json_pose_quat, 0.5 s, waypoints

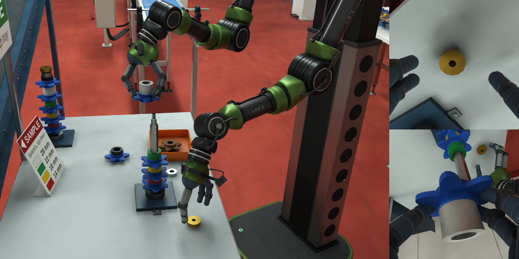R 666 30 320, 19 53 -83, -86 50 12, 45, tips 0 -30 145, 12 36 147, -12 27 145. L 625 264 59, 0 0 -100, 87 50 0, 80, tips 0 49 145, 12 -48 147, -12 -48 147. Base. Camera 1108 1103 809, -44 -77 -46, -88 48 3
{"right": {"position": [0.666, 0.030, 0.320], "rotation": [0.222, -0.463, 0.836, 0.193], "gripper": 0.045, "thumb": [0.000, -0.030, 0.145], "index": [0.012, 0.036, 0.147], "middle": [-0.012, 0.027, 0.145]}, "left": {"position": [0.625, 0.264, 0.059], "rotation": [0.000, 0.501, 0.865, 0.002], "gripper": 0.080, "thumb": [0.000, 0.049, 0.145], "index": [0.012, -0.048, 0.147], "middle": [-0.012, -0.048, 0.147]}, "base": [0.000, 0.000, 0.000]}

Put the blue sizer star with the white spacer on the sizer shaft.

{"right": {"position": [0.672, 0.095, 0.318], "rotation": [0.221, -0.481, 0.824, 0.200], "gripper": 0.030, "thumb": [0.000, -0.014, 0.141], "index": [0.012, 0.016, 0.143], "middle": [-0.012, 0.019, 0.144]}}
